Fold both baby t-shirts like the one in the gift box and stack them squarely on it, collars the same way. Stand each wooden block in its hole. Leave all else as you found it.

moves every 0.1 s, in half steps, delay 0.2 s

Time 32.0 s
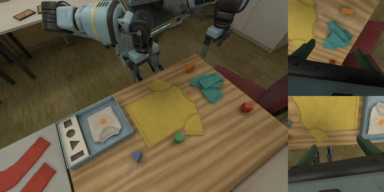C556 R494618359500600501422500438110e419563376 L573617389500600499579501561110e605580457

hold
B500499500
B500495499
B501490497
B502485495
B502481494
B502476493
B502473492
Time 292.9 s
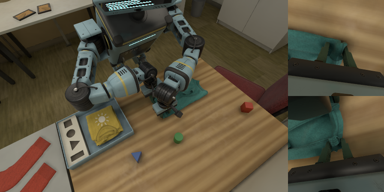C556 R506675359517598490412510454028e427619330 L517675336505600507412508454036e554618398

R506506502502500496495 L509508504503500497494
R506506502504500495500 L511506505504500495500
R507506503504500495495 L511506505505500493493
R507506503502498494500 L511508505505500493500
R506506502502498494495 L509506504504500495493
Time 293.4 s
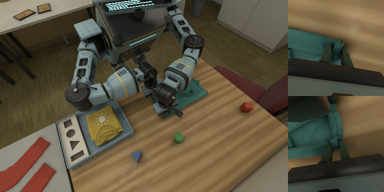C556 R507675359520598492412514454014e427620330 L518675337509599509412512454019e554618398

hold
R500506500502500501497 L506506502501500498495
hold
R500506500 L501508503
hold
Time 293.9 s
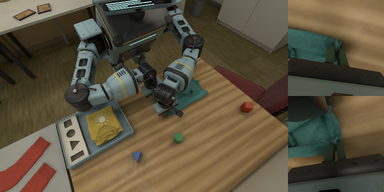C556 R508675360522597493413517454007e426621330 L520675337512599510412516455008e553618398

R500508500
hold
hold
hold
hold
L500506500
hold
L502508501
R500506500
hold
R500508500 L500506500
hold
hold
L502508501
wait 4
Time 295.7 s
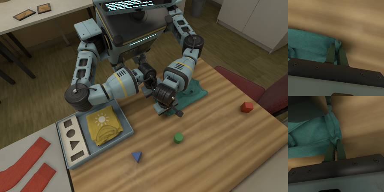C556 R508675360522597493413517454007e426621330 L520675338512599510412516455009e553618398

hold
hold
R500506500 L502506501
hold
R500508500
hold
L500508500
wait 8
R500506500
hold
R500508500
L502506501
hold
hold
L500508500
hold
hold
hold
hold
hold
hold
R500506500
hold
R500508500 L502506501
hold
hold
L500508500
hold
hold
hold
hold
hold
hold
R502496501498500504500 L503496503500498504500
R506484502498500506500 L507484505497498507500
R511474505494500508500 L511476505495498511500
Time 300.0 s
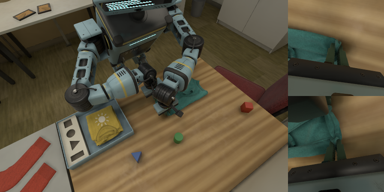C556 R508675360522597493413517454007e426621330 L520675338513599510412516455009e553618397

R512466507493500510500 L513468505495498511500
R512464507493500510500 L512466507495496511500
R512468507493500510500 L512468507493496510500
R514470508493500510500 L514470508493498510500
R518470510495500511500 L518470510495498513500
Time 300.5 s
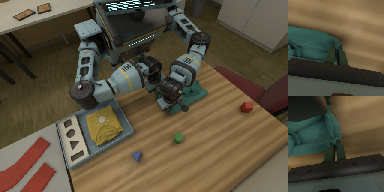C556 R510668361515598489412508453007e434616331 L522668339504600507412506452008e562616400

R519470510495500511500 L519472510495498513500
R519472510493500510500 L519474510493498510500
R519474510493500512500 L519474510493500510500
R519476510493500510500e545470517 L521476511495500511500e536492522
R519480512494500508500 L519480510496498509500
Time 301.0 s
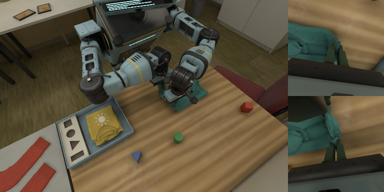C556 R515659364504598482412495453007e448608334 L528659342492600500414493450008e575614407

R515484511495500507500 L516484509495498507500
R508490506498500506500 L507490505498500506500
hold
hold
hold
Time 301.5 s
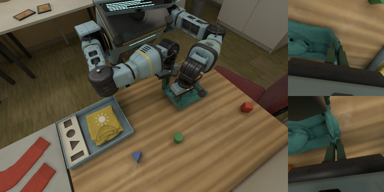C556 R519655366497598478412487454006e455604337 L532655344486599496415486450008e580613410

hold
B500504500
B500510500
L504500502 B500516500
B500522500
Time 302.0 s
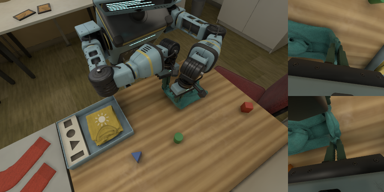C556 R519655366497598478412487454006e456604337 L532655344486599497414486450008e581613410

B500528500
B500531500
R502500501 B500533500
B500534500
B500533500
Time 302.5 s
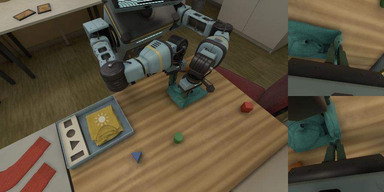C556 R530655373497598478412487454006e466604344 L543655351485599496415486450008e592613417

B500530500
B500526500
B500521500
B500516500
B500509500
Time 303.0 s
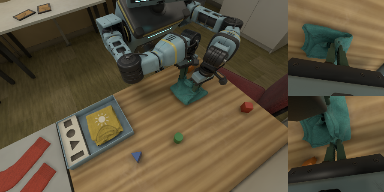C556 R546655383497598478412487454006e483604354 L559655360485599496415485450008e608613427

hold
hold
B500500500
hold
hold
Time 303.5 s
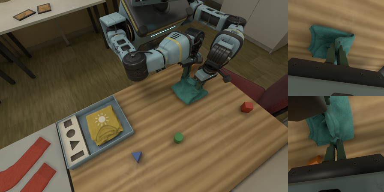C556 R549655384497598478412487454006e485604355 L561655362485599496415486450008e610613428

hold
hold
hold
hold
hold
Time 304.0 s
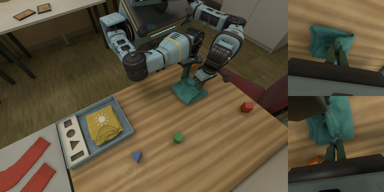C556 R549655384497598478412487454006e485604355 L562655362485599496415486450008e610613428

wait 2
R506506502496500505500e518490510 L504506502496500505500
R509514504493500512500e533480519 L507514503493500512500
R513518505491502516500e542476524 L513518505490500518500
R515520506490502518500e546474530 L511520505488500517500
R513520505488502517500e546478530 L509520504489500515500
R511520505489500515500e540486528 L507520503491500516500
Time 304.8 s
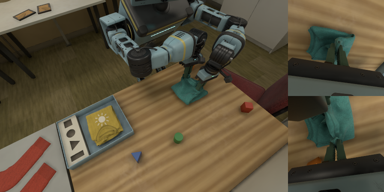C556 R550657385489596474413478455006e491600358 L563657363478597492416477451008e615617432

R509520504493500512500e532494522 L507520503492500514500
R507518503493502510500 L506520502493500512500
R506518502493502510500 L504518502493500510500
R506520502493500510500e526500520 L504520502494500508500
R506518502494500508500e524492521 L504518500494500508500
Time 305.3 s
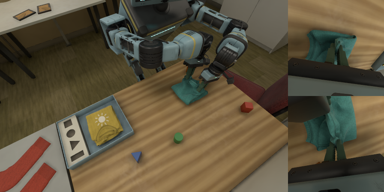C556 R553663386477591466417463459006e501597365 L565663363466592484420462454008e622625439

R504516502497500507500e520490519 L504516502494500508500
R502516501498500506500 L502514501497500507500
R503510499497500503500 L502512501
R500506500 L501506498499500502500
hold
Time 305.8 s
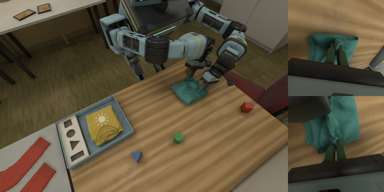C556 R554668386469587462420455461006e507597370 L566668364459589479423454456008e624630443

hold
hold
R502500501503500499505 L500502500501500498496
R502500501503500497508 L502500501502500496506
R502500501505500493500 L502500501503500493500
R504500502506500492507 L504500502506500492507
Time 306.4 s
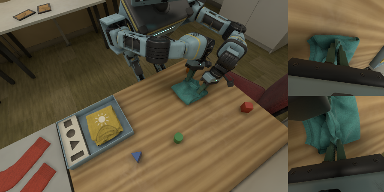C556 R555668387469587462420455461008e508597370 L566668364458589479423454456007e624631443

R504500500507500490500 L505500504507500490500
R506500502507498488500 L505500504507500488503
R505498504507498488500 L505500504507500488500
R507500505507500488500 L506500502508500486500
R509502504509500484500 L509502504509500484500
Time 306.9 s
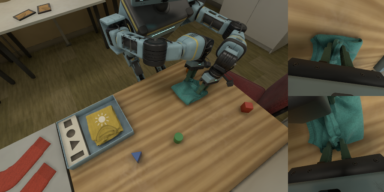C556 R556668387477591467417464458021e504598367 L567669364466593484420463454024e623628440

R511504505512498481503 L510504507510500481500
R512504507513498479500 L514504508513500479500
R516506509512498477500 L516504509514500478500
R518506510511498479497e477510484 L519506512511500479500
R518506510512498483500e485508489 L519504512510500482500
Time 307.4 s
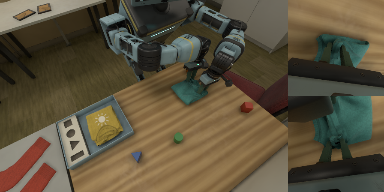C556 R558669389492597476413481454024e498599363 L570669366481598493415480451024e619623436

R519504512507498488500 L519504510507500488500e496486494
R519502510506498492500 L521504513506500492500
R523500512503500493500 L524500515505500493500
R522504514503500493500 L524502515505500493500
R522502514504500495503 L522502514502500494500
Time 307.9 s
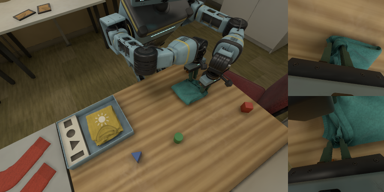C556 R563670391506599484412498452021e495601360 L575670369496600501414497450024e618619434

R521502513504500495500 L522502514502502494500
R519500512 L521500511
R514498508501498498506 L516498509501500498507
R511488505 L510488507
R509476504499500502510 L508476506499500502509
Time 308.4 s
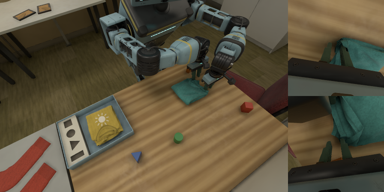C556 R569671395511599487412504452024e498603362 L581671373501600504413503451024e620619437

R507464505497502503500 L506466502498500504500
R505462504496502505500 L504464502498500506500
R502476501498500504500 L502476501
hold
L500500500
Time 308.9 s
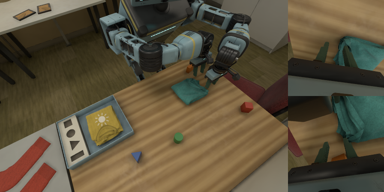C556 R571664396509599485412501452040e501600364 L583664374499600503413500450040e623617439

hold
R498500499500500500491 L502500501500500500503
R491498490498500499500 L505498493502500501500
R483496478496500498484 L510498487502500501504
R477496468495500496500e468490482 L512498483504500502500
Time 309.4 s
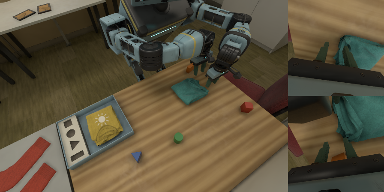C556 R571663396508599485412500452037e501600364 L584663374498600503413500450043e623616439

R474496465495500496491e463490480 L512496481504500502503
R473498462496500498500e464488483 L509496484
R471500461496500498496e464494483 L507496488502500501504
R471500461496500498500 L504498491
R469504461496500498495 L497498492500500500504
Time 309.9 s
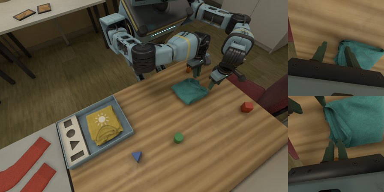C556 R565662388511598482412501452012e493597360 L586662370497600506413500450050e620615437

R469506461496500498500 L494496493
R470510463496500498500 L494496493
R476512470 L493496495
R483516480498500499500 L495498496
R493518491 L497500497
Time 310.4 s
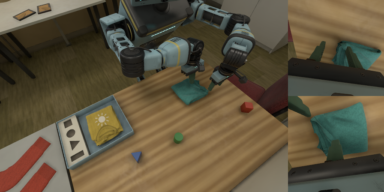C556 R557663377513597479412501452000e482598355 L586661368497600506413500450058e618615435

R499522497 L498500499500500500503
R503522499
R504518502
R511512505e514502504
R518506510e521496507 Le500494500
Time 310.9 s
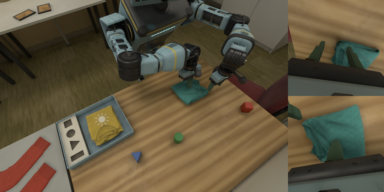C556 R555669374513597478412501452000e480602353 L585661367497600506413500450061e618615434

R525502513
R532500516
R533504519
R535500519
R533502519
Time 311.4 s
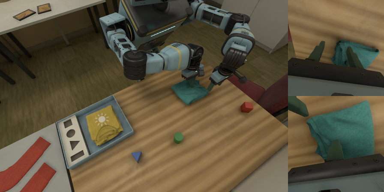C556 R560670377513597478412501452000e485602355 L585661367497600506413500450061e618614434

R533504519
R533504519
R534502517
R529502514e526500515
R521500513500500500510e521498513
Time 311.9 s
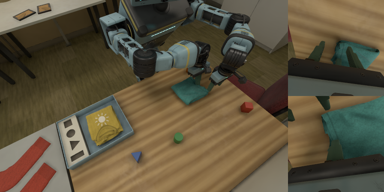C556 R570671382513597478412501452000e495604360 L585661367497600506413500450061e618614434

R509494510500500500508e511492509
R502484512502500501514
R496476514
R493470517504500502522
R492466518
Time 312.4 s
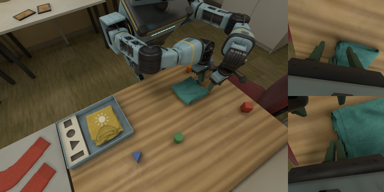C556 R574669386513597478412501452008e499602363 L585661367497600506413500450061e618614434

R491470516502500501500
R493484510502500501500
hold
R500500500
hold
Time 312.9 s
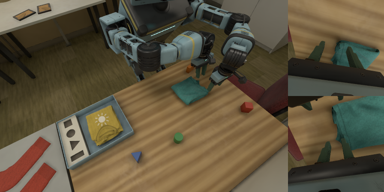C556 R572662390512597480412501452030e499599363 L585661367497600506413500450061e618614434

R500500500499500502508
R493502501499500506500 L490504502496500505500
R483504504498500510516 L482508506492500508500
R477506503496502514500 L477510508491498511500
R474508504496502514508 L475510509491498511500
R476510505496502514500 L475514507491500511500
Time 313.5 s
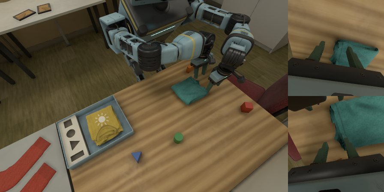C556 R570663390508598480412497452048e499599364 L583662368494600503413496450061e619615436

R479512504498502514504 L478516506492500509500
R484512502498500510500 L482516506492500508500
R488514502499500506500 L487516505495500507500
R493516501 L495516502
R497518501499500502500 L500520500
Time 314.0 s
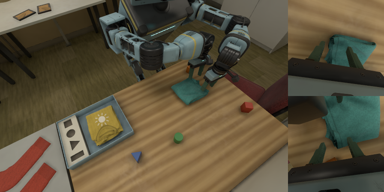C556 R565665391496597477413485453060e501599365 L577666370485599495415484451061e623620439

R500520500e506506502 L500522500
R500522500e506506502 L500522500
R500520500e506506502 L500520500
R500516500 L500516500
R500510500
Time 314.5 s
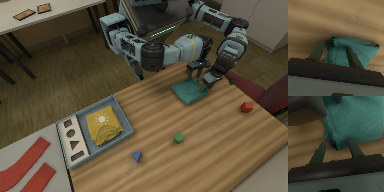C556 R563671391494597477413483454060e502601365 L577672370483598494415482451061e623624440

hold
hold
hold
hold
R498490499500502500503 L498492499
R497482497501502498507 L496482498501500498506
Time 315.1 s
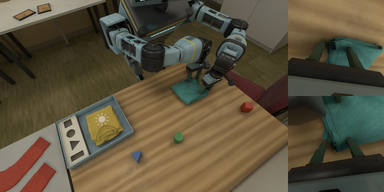C556 R563673391494597476413483453060e502602365 L577673370483598494415482451061e623625440

R495486496 L493486497e493482491
R492494492501500498504 L493494495502500496504e491486490
R492500492501500498500 L495500496
R494502493 L494502498
R497504497501500498500 L496504498
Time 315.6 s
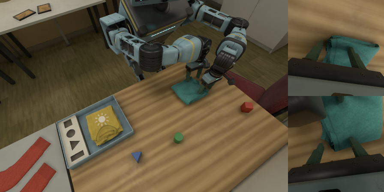C556 R562670390495597477412485454071e500601364 L575671369485599495414485451070e622622439

R500508500 L500508500
R500512500 L500514500
R500514500 L500514500
R500510500 L500508500
hold
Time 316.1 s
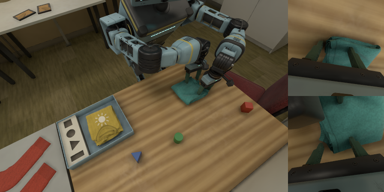C556 R562672390496597478412486454071e499602363 L575673369485599495415485450070e622623438

hold
hold
R498502499 L500504500
R499504497500498500500 L498506499501502498500
R499508497 L498508499
R499508497 L498508499500500500500
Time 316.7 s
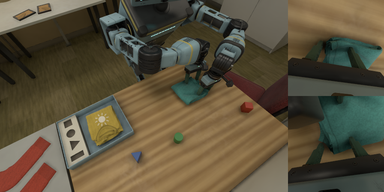C556 R561674390496597478413486453071e499603362 L575674369486599495414485451070e621624438

R499508497
R499508497 L498508499
hold
R499508497
L498510499
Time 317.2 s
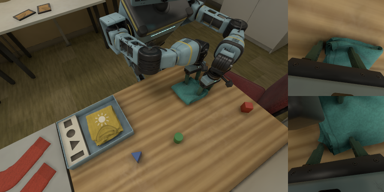C556 R561674389497597478413487453071e499603362 L575674369487599495414486451070e621624438

R499508497499500502494 L498510499501500503494
R495508496498500504500 L494508498500500504500
R491508492497500507493 L490508493497502507493
R489506491 L486508492
R489506491497502507492 L488506493497500507492
R487508490497502507500 L486506492497500507500
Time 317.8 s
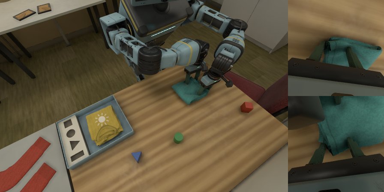C556 R561674389496597478413486453060e499603362 L575674369486599495414485451060e621624438

R489506491495500507493 L490506493497500507493
R489506491494500508500 L490506493497502507500
R488506493494500508494 L492506494497502507494
R489508491496502509500 L492508494494500508500
R489508491496502509492 L492506494494500508493
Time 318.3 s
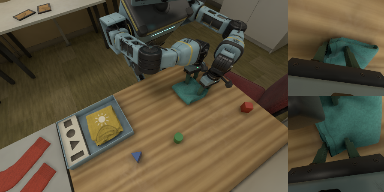C556 R560674388493597475413482454047e499603363 L573674368482598493415481451047e621625438

R489508491493500510500 L490506493496500509500
R486506492493500512493 L490506493495500511493
R486506492493502512500 L490506493493500512500
R488506493495502513493 L492504494493500510493
R489506491495500511500 L490504493496500509500
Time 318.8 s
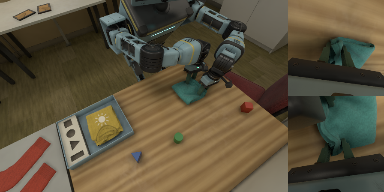C556 R558674387486595472414474455030e501602364 L571674367475596489417473452029e622628440

R491504492495500507492 L492504494497500507493
R490504493 L493504495
R492502494498500504493 L493502495499500502493
R493502495
R497504497500500500494 L496504498500500500494
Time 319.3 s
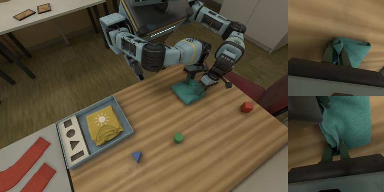C556 R556674386480593468416467457018e503602365 L569674366469594485419466453017e623630441

R498504499 L498506499
R498506499
hold
L500508500
R498506499
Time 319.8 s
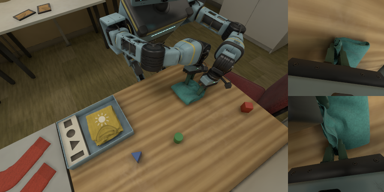C556 R555674385480592468416466457011e502602365 L568674365468594485419465453011e623630441

hold
R498508499 L500508500
hold
hold
L500510500
hold
L500508500
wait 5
R498500499503500499500 L500502500504500495500
R498492499503500497500 L498496499505500493500
R496484498505500493500 L497490497506500492490
R496478498506500492500 L498482499506500492500
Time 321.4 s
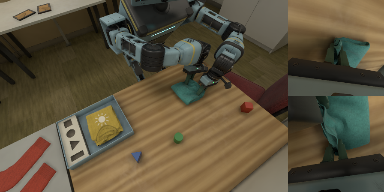C556 R555674385480593468416467457011e501602364 L568673365470594486418467453010e622629439

R494474498506500492490 L496476498507502490500
R495472496506498492500 L497474497507502490500
R494470498506498492500 L495472496505500489500
R494470498506500492500 L495470496505500489500
R493468497507500490500 L493468495507500490500
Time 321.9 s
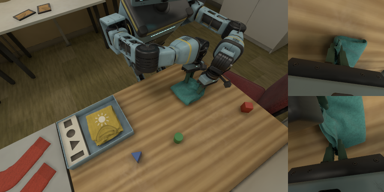C556 R554668384487595472414475455010e496599361 L567668365477597491416475452008e619625435

R492466494507500490500 L492468494507500488500
R491462492507498490500 L488464493507500488500
R488460493509498489500e456482486 L486460492508500486500
R484460491509498489500 L484458491508500486500
R484460491508500486500 L484458491508500486500
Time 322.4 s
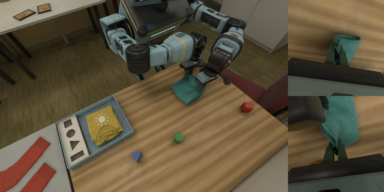C556 R552659383496597478413486453010e487596357 L565660363487599497414487451008e612617430

R485462489507500488500 L487462490507500488500
R487462490507498490500 L487464490505500489500
R488466493507498490500 L486466492505500489500e463466484
R489472495504500491500 L488472493506500492500
R493484497502500494500 L493484497504502495500
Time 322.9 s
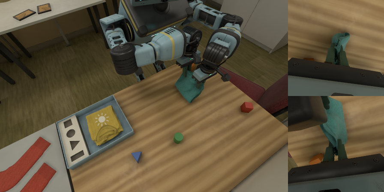C556 R548648381507599485412499452010e475593354 L561649361498600503413500450008e602608423

hold
hold
hold
hold
hold
